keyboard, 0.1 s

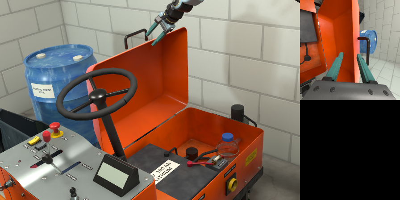R -39 496 1606, -59 69 41, -42 -70 57, 44. Camera 1060, -4 45 89, 100 9 0

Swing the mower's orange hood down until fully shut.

> a6 r13 w6 i4 e1
